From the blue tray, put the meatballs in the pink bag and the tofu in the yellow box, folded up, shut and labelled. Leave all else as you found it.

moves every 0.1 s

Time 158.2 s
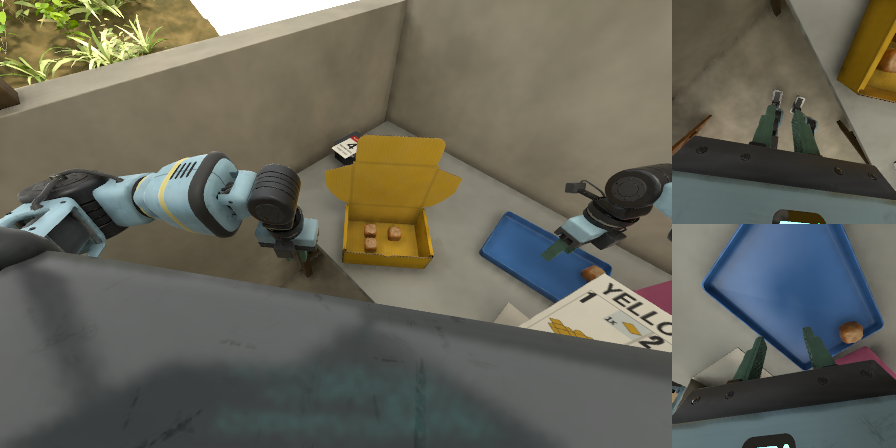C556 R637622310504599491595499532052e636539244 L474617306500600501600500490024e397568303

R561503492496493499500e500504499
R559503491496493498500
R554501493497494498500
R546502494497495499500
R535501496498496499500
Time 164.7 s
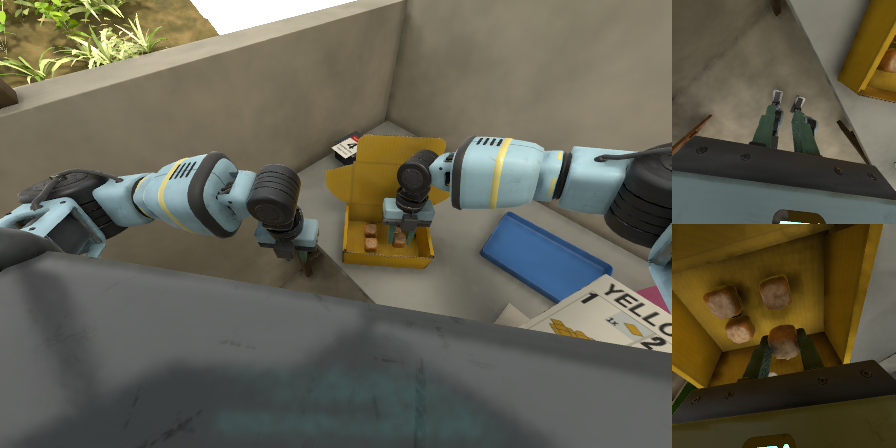C556 R540632324499598482600500492035e593546288 L474617306500600501599500490024e397568303

R501529499
R500518500501500500500
R501510500
R501503500
hold
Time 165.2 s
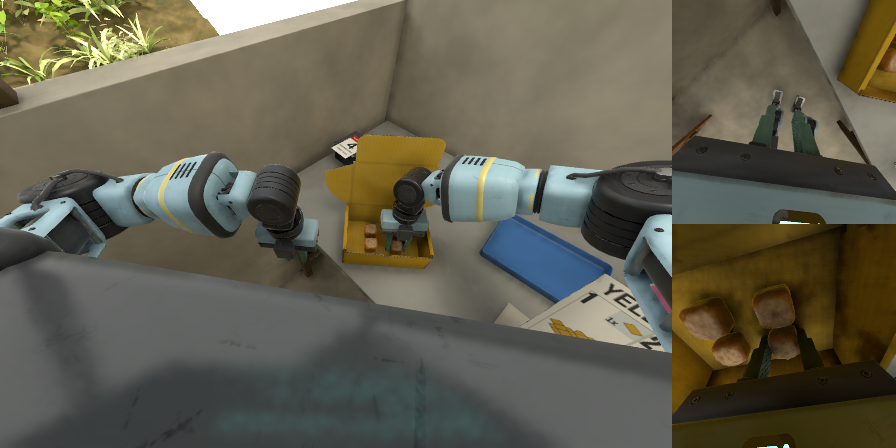C556 R540642324498598482600500492035e591552288 L474617306500600501599500490024e397568303

R500500500
R500499500500500500511 L500499500500501500522
R500493500 L502495501501506499500
R500484500 L505490503501513498500
R500475500 L508485506501519497500
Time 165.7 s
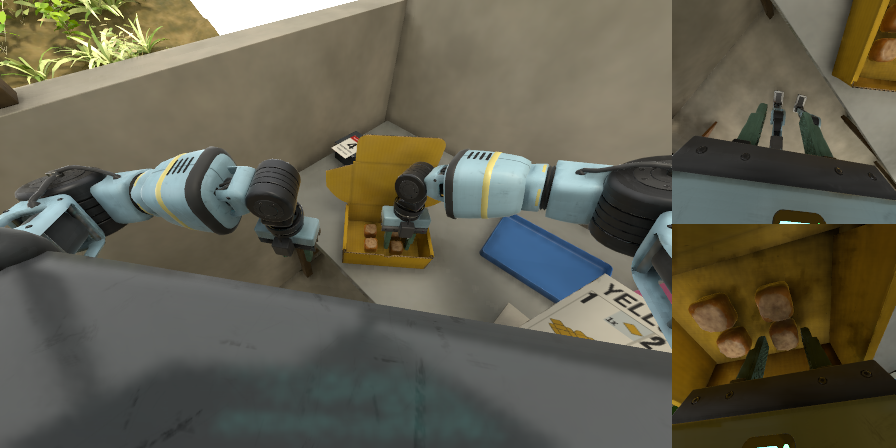C556 R540637324498598482600500492046e592550288 L475614306502600502597498476046e397566304

R500467500 L510483510501522496500
R503455502501496501500e511472497 L511482516501523496500
R509448503502491502500e515467493 L511481522502523496500
R521455504503483504500e523474487 L512481526502523496500
R531466505504476506500e529484482 L513481528501524496500
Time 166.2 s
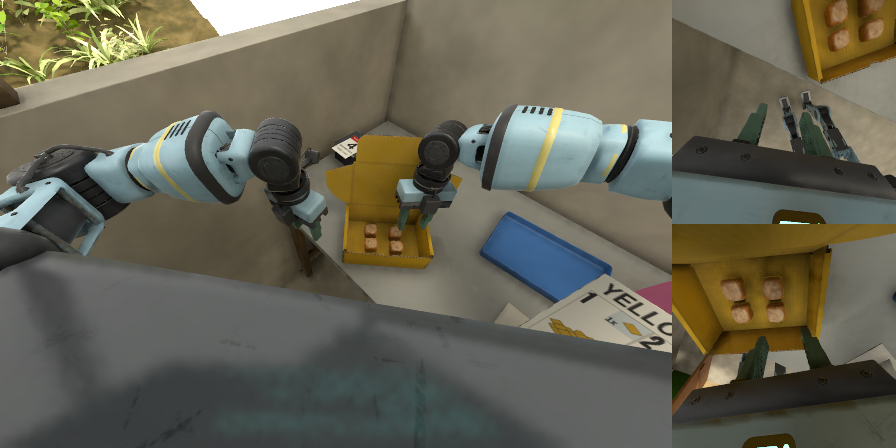C556 R546613325497599486599504512046e600536285 L482604317511599501577492437046e400560307

R536475504504472507500e531491479 L514482529501524496500
R536475506505472508500e529492478 L514481531502524496500
R536477507505472507500 L513482530502524496500
R536478509505472507500 L513482530502523496500
R537478515505472507500 L513480530502523496500
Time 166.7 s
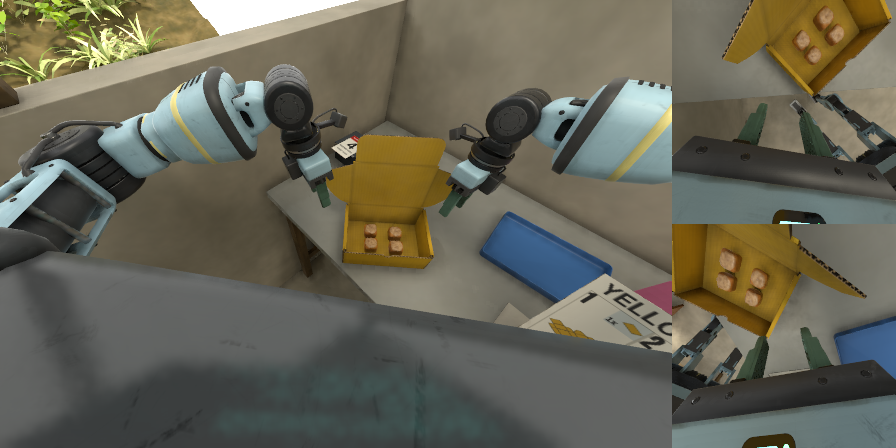C556 R566600329489599493578513561046e616532273 L489593334518598497541490409046e407555311

R538478521505472507500 L513481530502524496500
R539477525505472507500 L513481531502524496500
R539478528505472507500e498497502 L513482531502523496500
R539478530505472507500 L513483534502522496500
R538477530506472507500 L513485538502519497500
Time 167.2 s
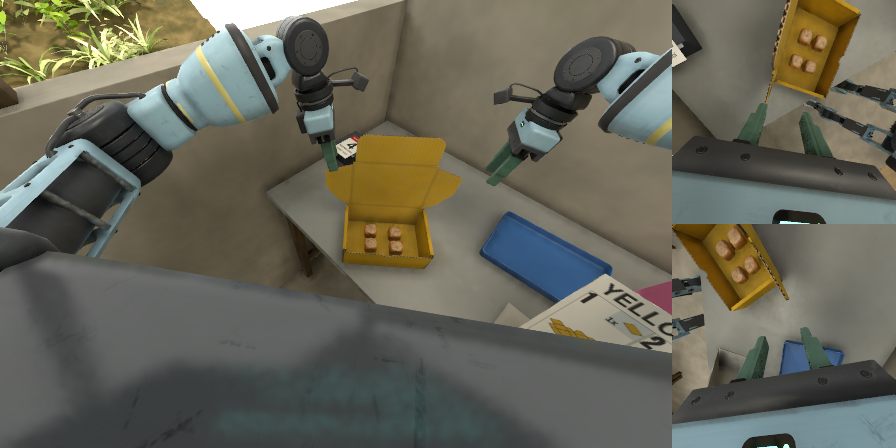C556 R588587344479598494534513593046e617532271 L496583352522597491498491400046e420549315

R534480526505475506500 L510491536501512498500
R528485521504480504500 L506497529
R515492512503488502500 L502500517
R504497504 L500500506501500500500
hold
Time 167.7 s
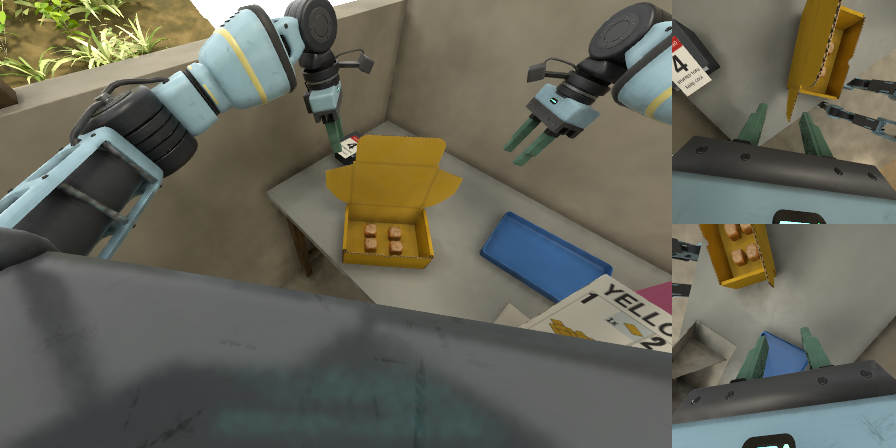C556 R598581351475597493509509599046e609532278 L499581362523597489490491401046e431545317

hold
hold
B499504500
B498511501
B496519502
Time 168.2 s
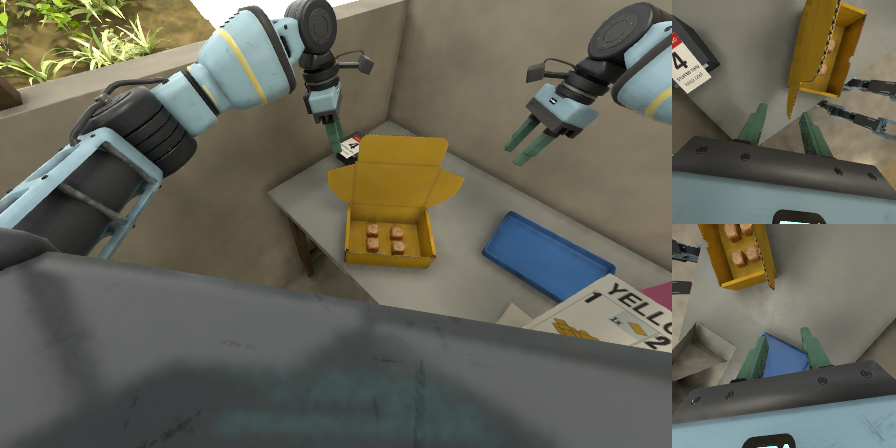C556 R598582351475597493509509599046e610532278 L498581362523597490490491401046e431545317

B494526502
B493530502
B493531503
B494530503
B495527502
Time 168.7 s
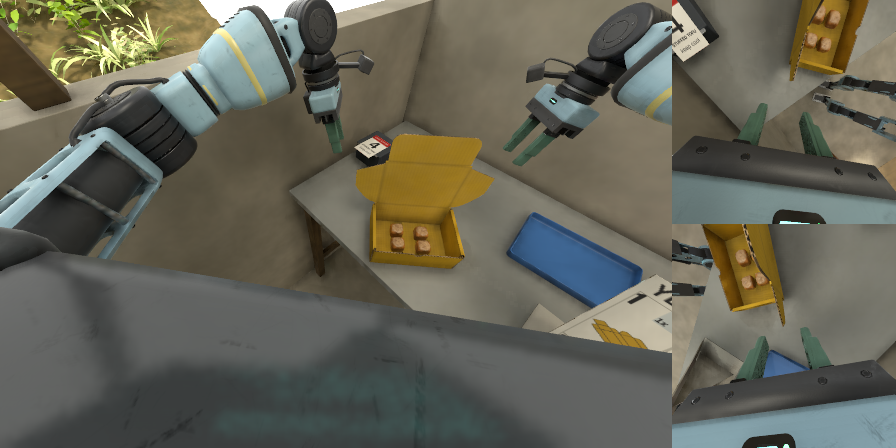C556 R598581351475597493509509599046e611532278 L499581362523597490490492401046e433545317

L501500500 B496522502
B497515501
B498507500
hold
hold
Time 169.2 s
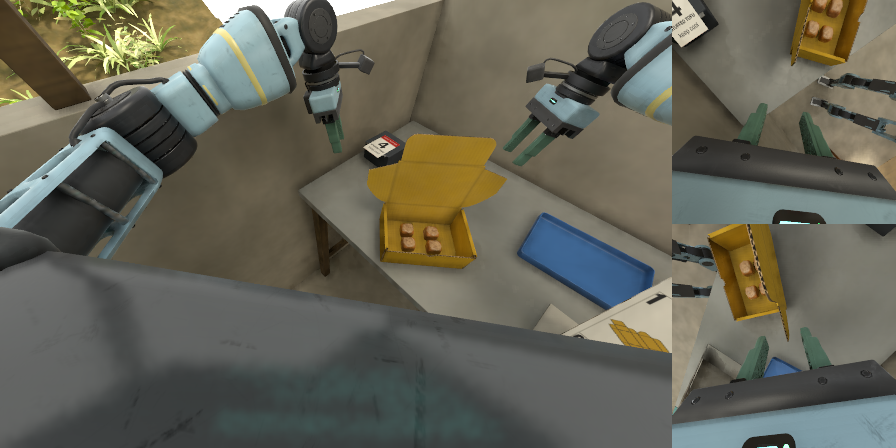C556 R598581351475597493509509599046e609532278 L499581362523597490490492401046e431545317

hold
hold
hold
hold
hold
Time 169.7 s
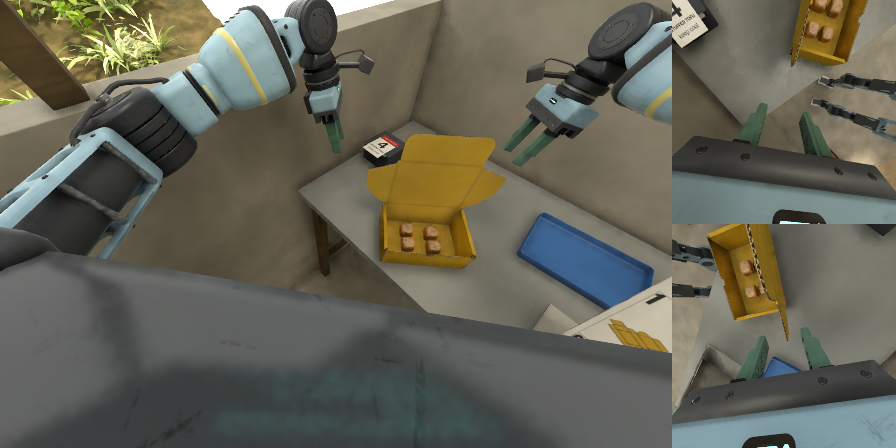C556 R598581351475597493509509599046e609532278 L499581362523597490490492401046e431545317

R499514497501500500500 L523507495
R497527495502501500500 L545514490501500500500
R497530495 L554518488501501500500
R497524497 L549518490
R495520499 L535524492
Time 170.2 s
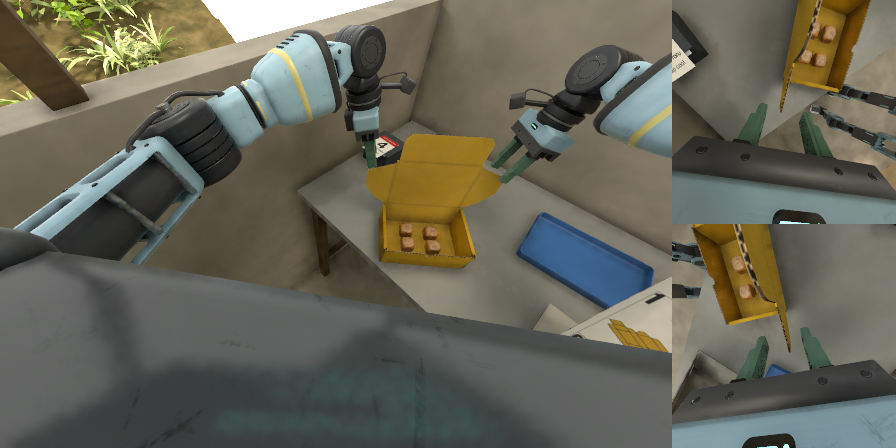C556 R596594349475597495510508599046e613538275 L521590357523597490489492401046e447548316

R495516499 L521527494
R496513499 L511524497501500499500
R497510499 L506519498
R498506500 L503511498
hold
